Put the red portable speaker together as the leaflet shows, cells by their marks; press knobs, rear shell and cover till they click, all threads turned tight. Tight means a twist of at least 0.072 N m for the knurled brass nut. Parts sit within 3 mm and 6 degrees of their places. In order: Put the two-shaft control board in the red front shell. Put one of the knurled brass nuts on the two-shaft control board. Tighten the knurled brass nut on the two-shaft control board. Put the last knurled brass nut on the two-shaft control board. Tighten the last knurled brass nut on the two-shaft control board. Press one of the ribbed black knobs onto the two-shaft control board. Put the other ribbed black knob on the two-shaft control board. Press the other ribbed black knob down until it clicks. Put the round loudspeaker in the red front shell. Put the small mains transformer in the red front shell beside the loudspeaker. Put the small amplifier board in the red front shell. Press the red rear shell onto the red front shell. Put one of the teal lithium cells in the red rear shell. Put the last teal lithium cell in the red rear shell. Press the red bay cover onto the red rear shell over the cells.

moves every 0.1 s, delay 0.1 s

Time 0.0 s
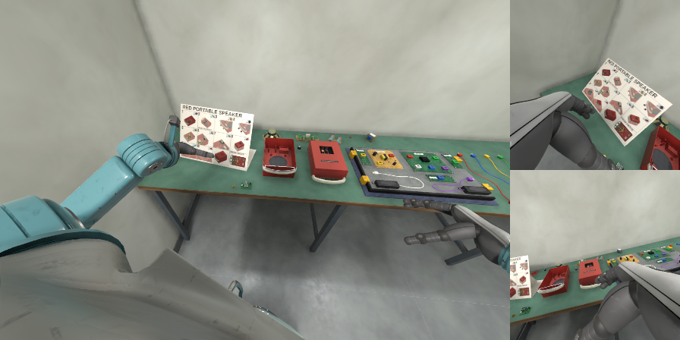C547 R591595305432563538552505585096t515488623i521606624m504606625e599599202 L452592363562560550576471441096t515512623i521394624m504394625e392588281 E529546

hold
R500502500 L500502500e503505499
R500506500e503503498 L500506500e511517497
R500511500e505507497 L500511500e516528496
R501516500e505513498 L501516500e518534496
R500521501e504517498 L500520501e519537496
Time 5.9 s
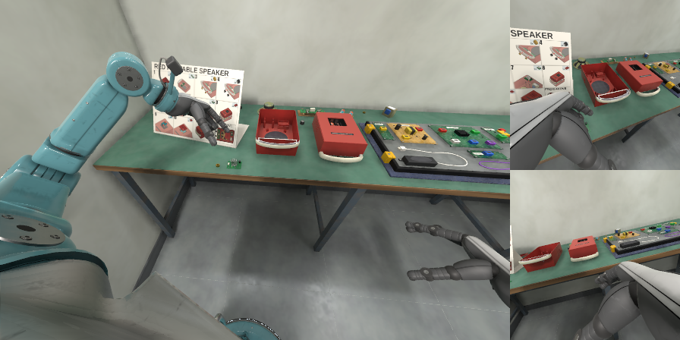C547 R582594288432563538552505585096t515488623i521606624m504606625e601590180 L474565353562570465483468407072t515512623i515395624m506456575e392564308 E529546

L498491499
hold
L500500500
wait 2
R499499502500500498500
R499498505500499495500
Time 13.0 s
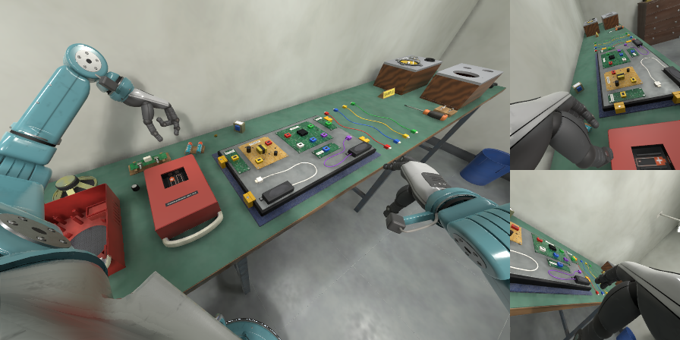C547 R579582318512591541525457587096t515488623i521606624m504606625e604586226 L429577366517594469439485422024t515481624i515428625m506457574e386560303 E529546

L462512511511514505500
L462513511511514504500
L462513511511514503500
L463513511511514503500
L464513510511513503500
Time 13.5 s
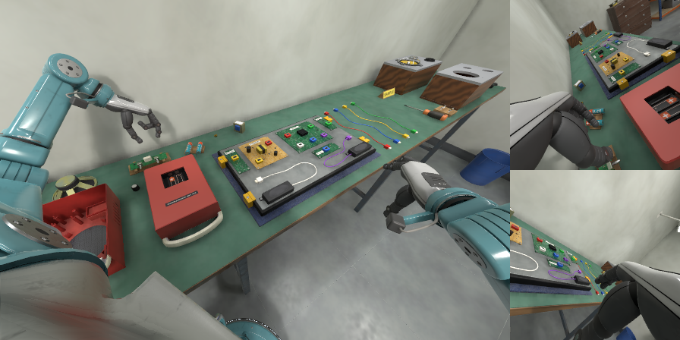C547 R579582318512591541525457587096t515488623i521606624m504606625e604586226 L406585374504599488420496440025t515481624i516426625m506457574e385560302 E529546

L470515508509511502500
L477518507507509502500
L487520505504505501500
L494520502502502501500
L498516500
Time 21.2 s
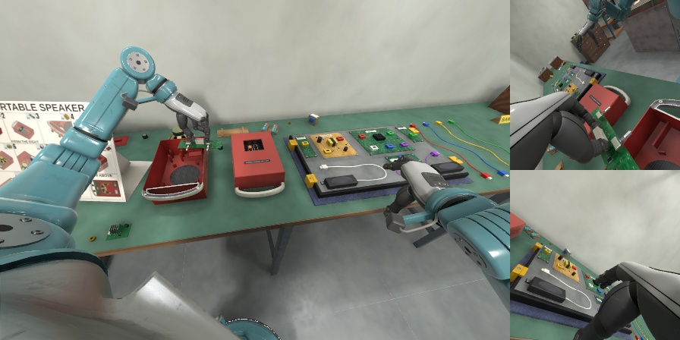C547 R579582318512591541525458587096t515488623i521606624m504606625e605586226 L455580364500600500400500504009t515469624i515436625m507455562e400565315 E529546

B479488541
B486492528
B494496514
hold
hold
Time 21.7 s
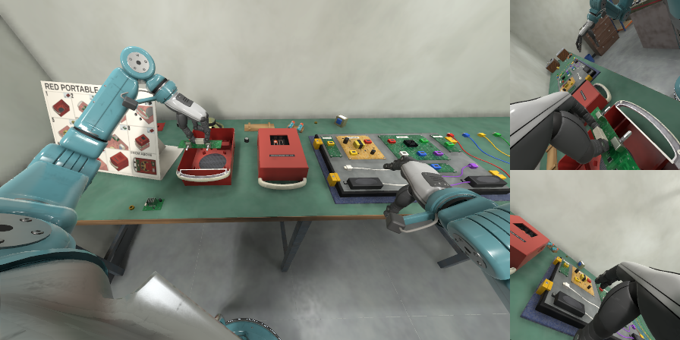C547 R579582318512591541525457587096t515488623i521606624m504606625e604586226 L455580364500600500400500504009t515469624i515436625m507455562e400565315 E529546

hold
hold
hold
L501506501
L501513502499499500500
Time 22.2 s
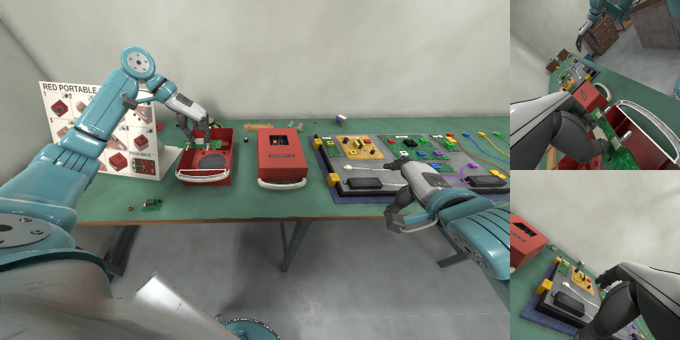C547 R579582318512591541525457587096t515488623i521606624m504606625e604586226 L455581364500600500400500504009t515469624i515436625m507455562e400565315 E529546

L501524503t507457476
L501533504499499499500
L501537503499499499500
L501535502
L501530500
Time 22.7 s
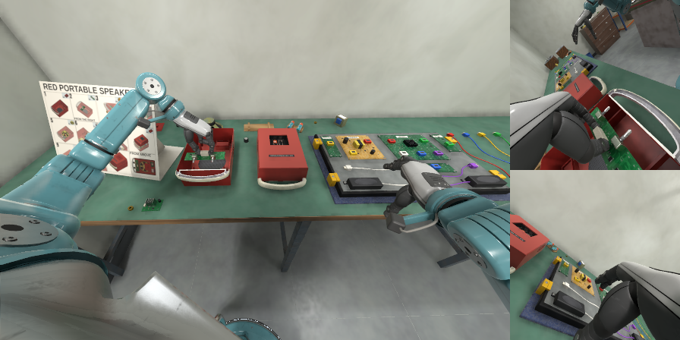C547 R579582318512591541525458587096t515488623i521606624m504606625e605586226 L456597365501600498400501503009t516469624i515436625m507455562e400572312 E529546

L500524499500500500500
L500518498
L500512497
L500507496
L500504496
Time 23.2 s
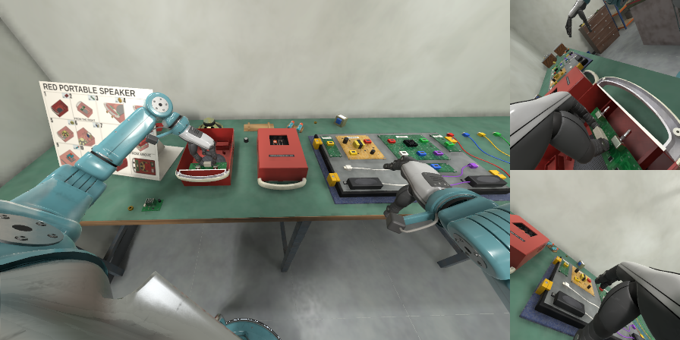C547 R579582318512591541525458587096t515488623i521606624m504606625e604586226 L456606364501600497400501503009t516469624i515436625m507455562e400575309 E529546

L500502497
L500501497
L500501498
hold
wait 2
L500501499499501500500
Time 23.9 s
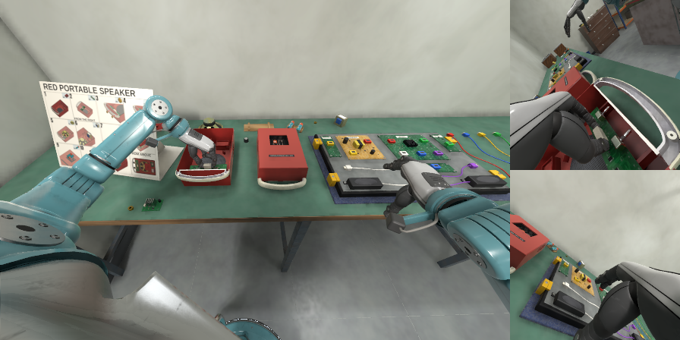C547 R579582318512591541525457587096t515488623i521606624m504606625e604586226 L456607363501600498400501502009t516469624i515436625m507455562e399575308 E529546

L500501499499502500500
L500501498500502500500
L500501496
L500501494
L500501494
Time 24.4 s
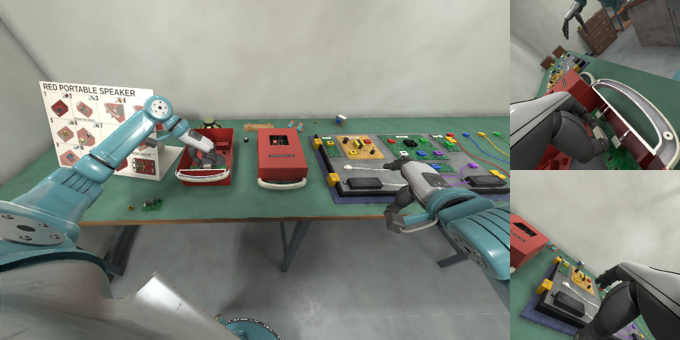C547 R579582318512591541525457587096t515488623i521606624m504606625e604586226 L456607361501600497400501505009t516469624i515436625m507455562e398575307 E529546

L500501494
L500501494
L500501495
hold
hold
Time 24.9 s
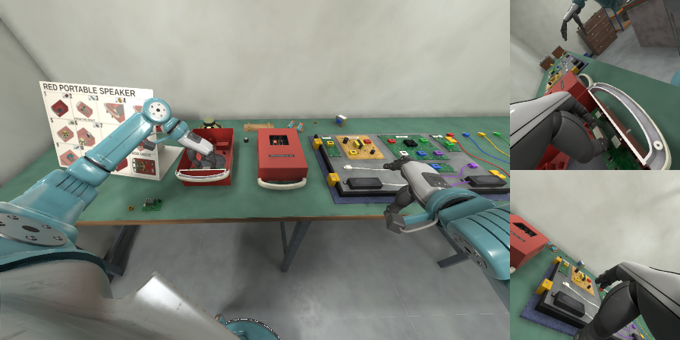C547 R579582318512591541525457587096t515488623i521606624m504606625e604586226 L456607359501600497400501505009t516469624i515436625m507455562e396575306 E529546

hold
L500502499
L500502499500501500500
hold
L500502499499501500500
L500502497
L500502495500501500500
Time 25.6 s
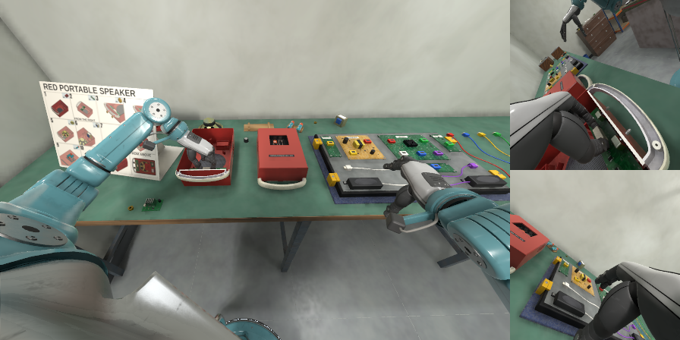C547 R579582318512591541525458587096t515488623i521606624m504606625e604586226 L456607358501600497400501506009t516469624i515436625m507455562e396575306 E529546

L500502494
L500502494
L500502491t505457477
L500502488
L500502485
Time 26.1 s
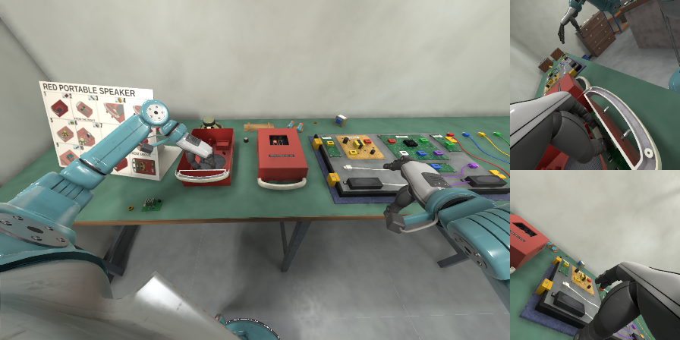C547 R579582318512591541525458587096t515488623i521606624m504606625e604586226 L456607354501600497400501506009t515469624i515435625m507455562e394575303 E529546

L500502484
L501502483
L501502483
L500502482
L500502483
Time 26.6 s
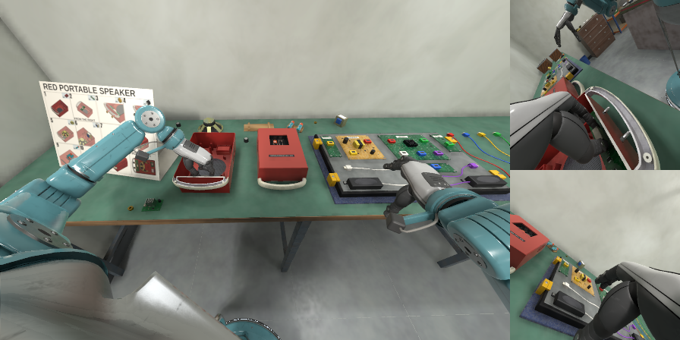C547 R579582318512591541525458587096t515488623i521606624m504606625e604586226 L456607347501600498400501506009t515469624i515435625m507455562e391575299 E529546

L500502485
L500502488
hold
hold
hold
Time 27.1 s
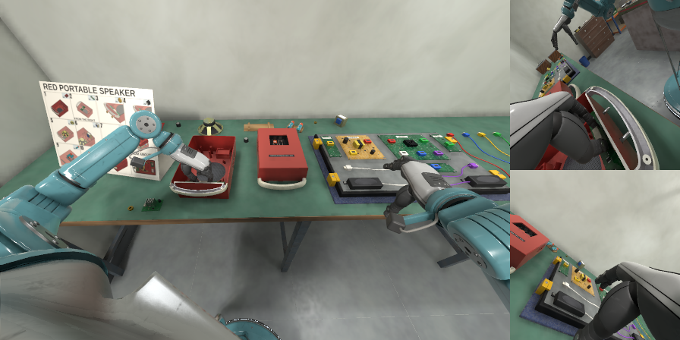C547 R579582318512591541525458587096t515488623i521606624m504606625e604586226 L456607343501600497400501506009t514469624i515435625m507455562e388575295 E529546

L500500500500500500500
hold
hold
hold
L500500500
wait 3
Lt505468486i507533484
Lt501490497i501511497
Lt500501500i500499500
Lt500501500i500498500
Lt500501500i500498500
Lt500501500i500498500
Lt500507500i500494500m500501502
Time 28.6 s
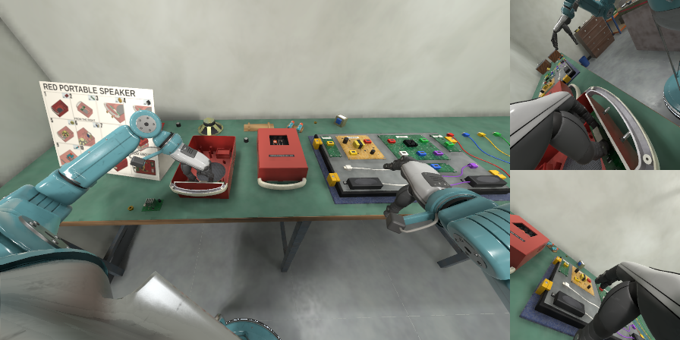C547 R579582318512591541525457587096t515488623i521606624m504606625e604586226 L456606343501600497400501506013t514472624i515432625m507455562e388575295 E529546

Lt501511500i500492500m500501506
Lt501511500i500495500m500500507
Lt501508500i500499500m500499507
Lm500500506
hold
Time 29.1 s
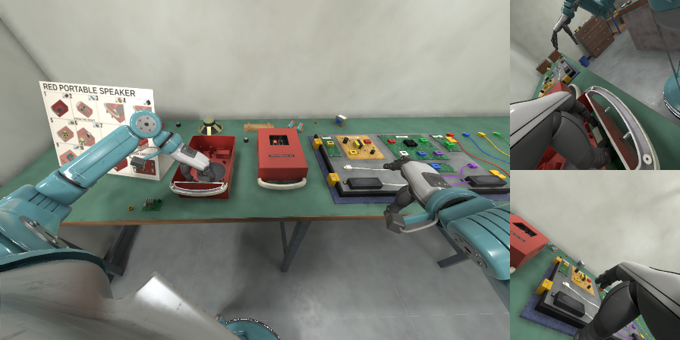C547 R579582318512591541525458587096t515488623i521606624m504606625e604586226 L456606343501600497400501506027t515483624i515426625m507456570e388575295 E529546

Lm499501503
Lt500499501
hold
L500499499t500498501
L501497498499500500500t500497500
L501489499t500497500
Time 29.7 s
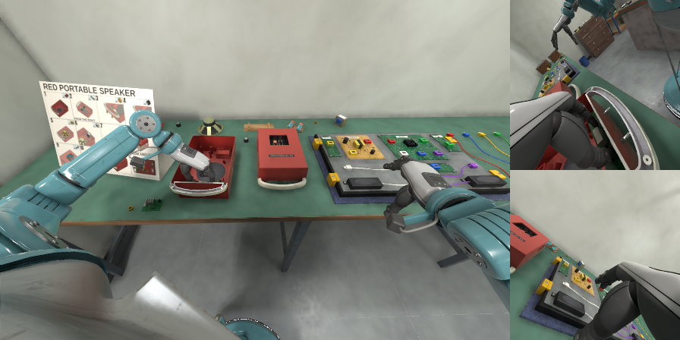C547 R579582318512591541525458587096t515488623i521606624m504606625e604586226 L456606342501600497400501506026t515482625i515426625m506457574e388575296 E529546

L500479501
L500468504
L500462505
L500460504
L500463503
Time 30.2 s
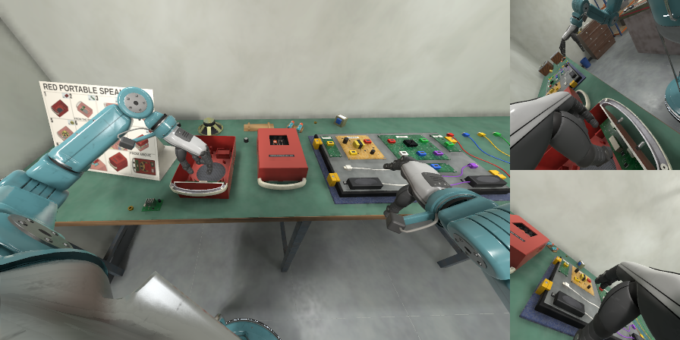C547 R579582318512591541525457587096t515488623i521606624m504606625e604586226 L456591344501600497400501506024t515480625i515426625m506457574e388569300 E529546

L500472503
L500483502
hold
L500499500
L500500500
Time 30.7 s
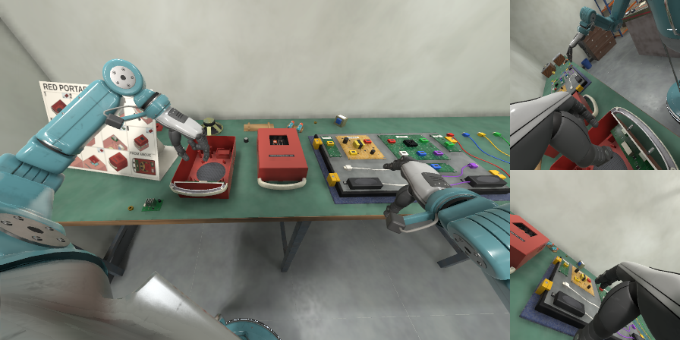C547 R579582318512591541525458587096t515488623i521606624m504606625e604586226 L456581345501600497400501506024t515480625i515426625m506457574e388563304 E529546

hold
hold
hold
L501500500
L501500501
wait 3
B502499499
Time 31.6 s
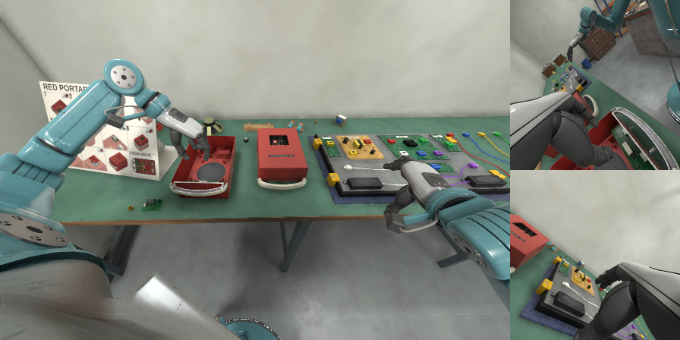C547 R579582318512591541525457587096t515488623i521606624m504606625e604586226 L457581345501600497400501506024t515480625i515426625m506457574e388563305 E529546

B508495497
B516490494
B524486490
B532482487
B538477485
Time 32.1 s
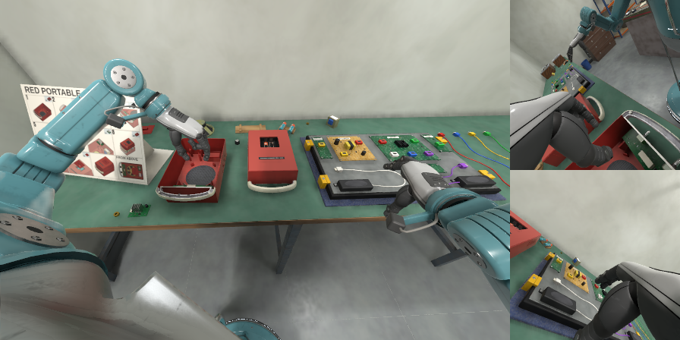C547 R579582318512590541525457587096t515488623i521606624m504606625e603586226 L457581345501600497400501506024t515480625i515426625m506457574e386563303 E529546

B544473483
B549470481
B553468479
B555467478
B557465477
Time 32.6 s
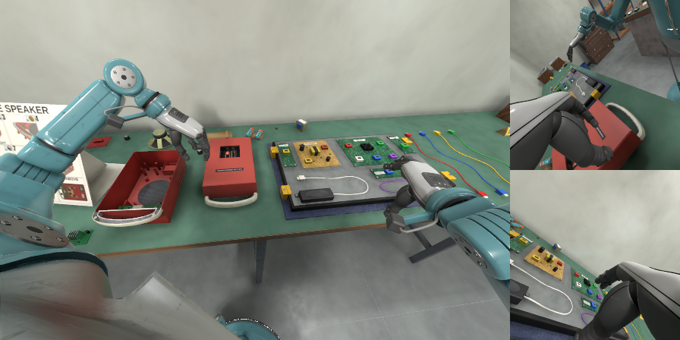C547 R579582318512591541525457587096t515488623i521606624m504606625e601586225 L457581345501600497400501506024t515480625i515426625m506457574e384563302 E529546

B558464476
B558464476
B557466477
B555467479
B551469480
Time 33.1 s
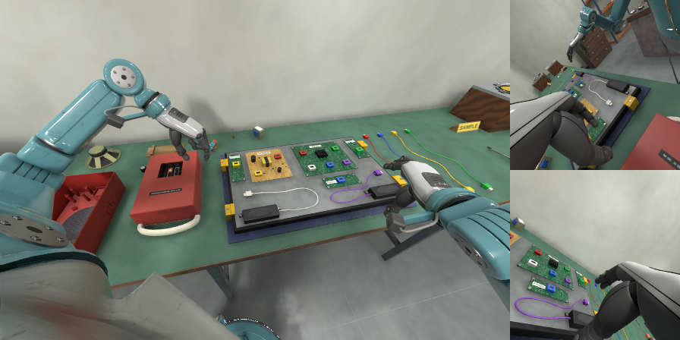C547 R579582318512591541525458587096t515488623i521606624m504606625e604586226 L457581345501600497400501506024t515480625i515426625m506457574e388563304 E529546

B546472481
B541475483
B535479486
B529483489
B521487491
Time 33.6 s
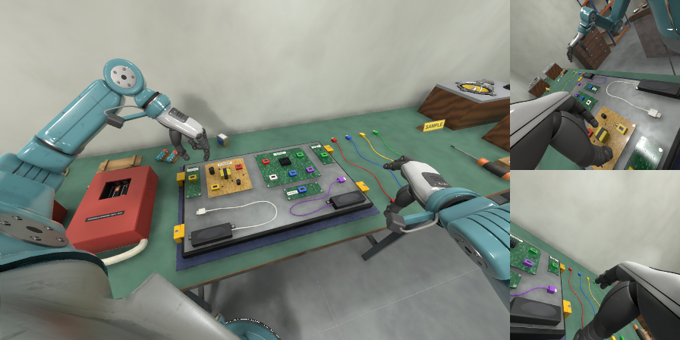C547 R579582318511591541525458587096t515488623i521606624m504606625e602586225 L456581345501600497400501506024t515480625i515426625m506457574e386563303 E529546

B513492494
B506497498
hold
hold
hold
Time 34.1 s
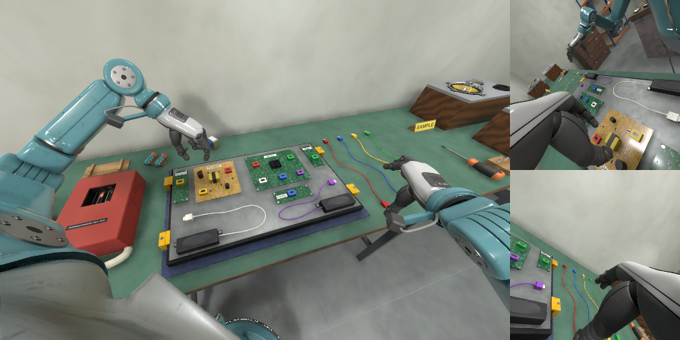C547 R579582318512591541525458587096t515488623i521606624m504606625e605586226 L457581345501600497400501506024t515480625i515426625m506457574e388563305 E529546

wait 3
Li500499501
Lt500506501i500492502
Lt500517501i500481501
Lt500527499i500474498
Lt500526498i500477497
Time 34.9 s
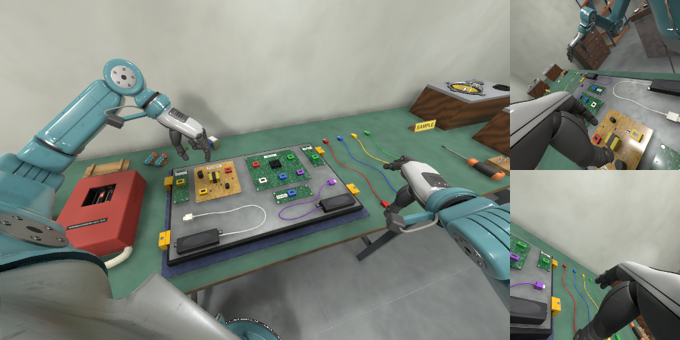C547 R579582318512591541525458587096t515488623i521606624m504606625e604586226 L457581345501600497400501506034t515486626i515418627m506457574e388563305 E529546

hold
Lt500508498
hold
hold
L497502504500498500500t500491501i500504501
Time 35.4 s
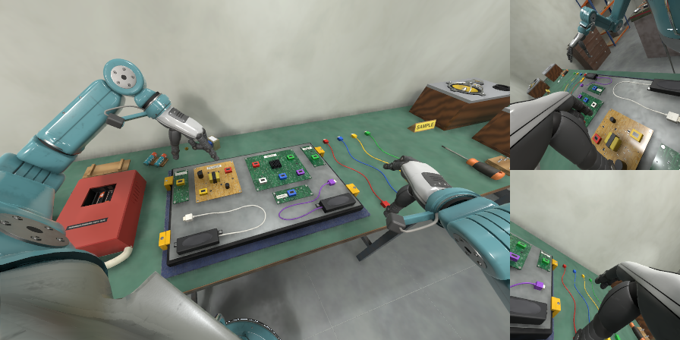C547 R579582318512591541525457587096t515488623i521606624m504606625e604586226 L457581345501600497400501506071t515512623i515395624m506457574e388563305 E529546

L494504510500495500500t500485502i500510502
L489508519500491500500t500485499i500512501
L484511527501488500500t500488494i500513496
L480514534501485500500t500489487i500511492
L478515538501483501500t501489484i501512484
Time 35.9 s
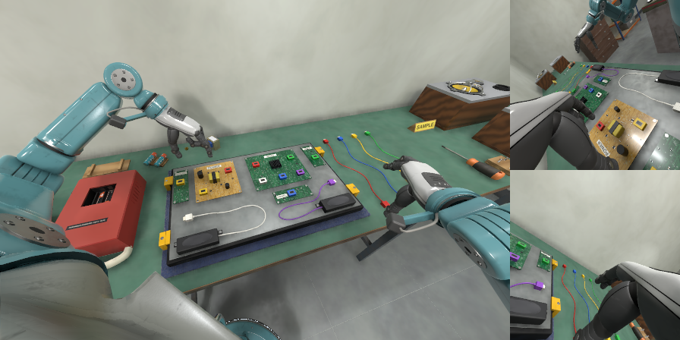C547 R579582318512591541525457587096t515488623i521606624m504606625e604586226 L452584352502600497400501494047t515495623i515409625m506457574e388563304 E529546

L478517539501482501500t501491488i501511486
L478516539501482501500t501489493i501510490
L478516539501482501500t501490498i501510497
L477516540501482501500t501494499i501506499
L477516540501482501500t500498499i501505500
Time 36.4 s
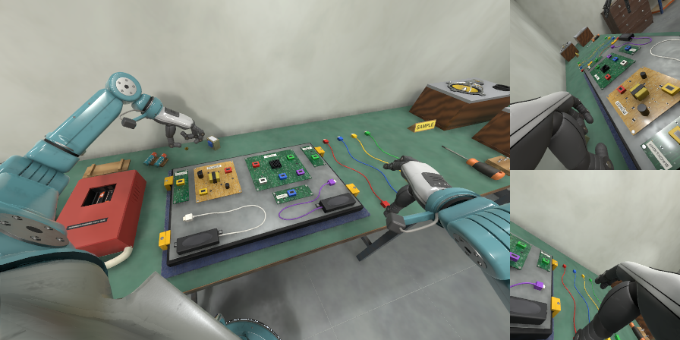C547 R579582318512591541525457587096t515488623i521606624m504606625e604586226 L440592373501600498407501463022t517479607i516427608m506457574e389564305 E529546

L478516539501482501500i501504500
L478516539502482501500i500503500
L479516538502482501500t500498500
L483518531501485501500t500501500
L487520523501489501500t501497499i501505498m500500499
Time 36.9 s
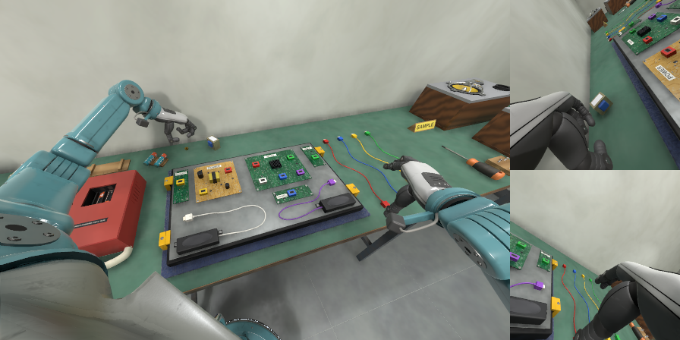C547 R579582318512591541525457587096t515488623i521606624m504606625e604586226 L428601393501600499424500435016t517476606i517433608m506457574e396566311 E529546

L492521514501494501500t500499500i500501500m501500500
L497521507501497501500t500497499i500503499
L499516502t500499501i500498501
L500510500i500498501
L500504500500500500500
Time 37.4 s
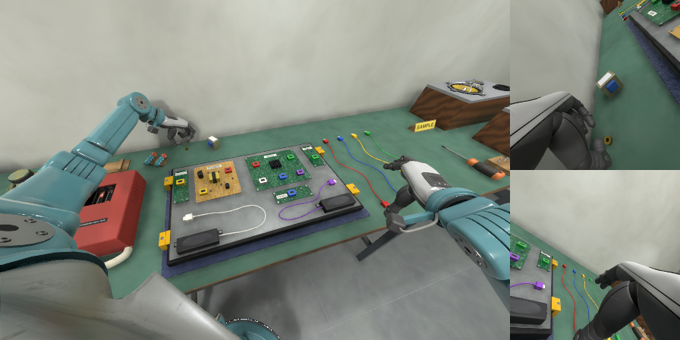C547 R579582318512591541525458587096t515488623i521606624m504606625e604586226 L424612400500600500432500427013t517473606i518435607m507457574e401570314 E529546

hold
hold
L500503500
L499508501
L499513501
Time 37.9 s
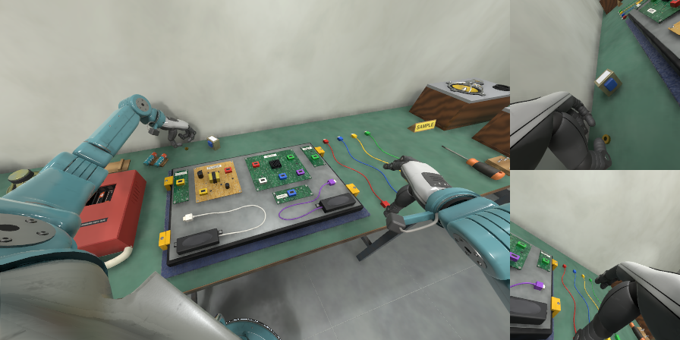C547 R579582318512591541525457587096t515488623i521606624m504606625e604586226 L424613400500600500432500427013t517473607i518433608m507457574e401570314 E529546

L500514501
L500512500
L499507500
hold
hold
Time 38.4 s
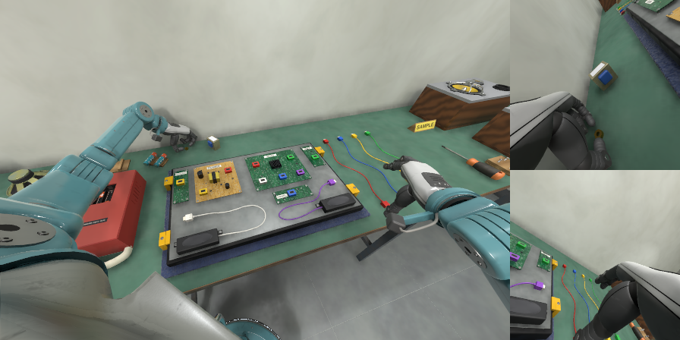C547 R579582318512591541525458587096t515488623i521606624m504606625e604586226 L424619400500600500432500427013t517473607i518433608m507457574e403572314 E529546

L501500500
hold
hold
L500502500
L500504500
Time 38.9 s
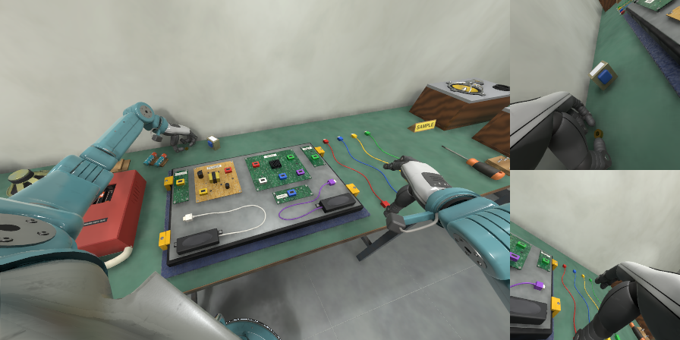C547 R579582318512591541525457587096t515488623i521606624m504606625e604586226 L424619400500600500432500427013t517473607i518433608m507457574e403572314 E529546

L500505500
L500505500
L500506500
L500507500
hold
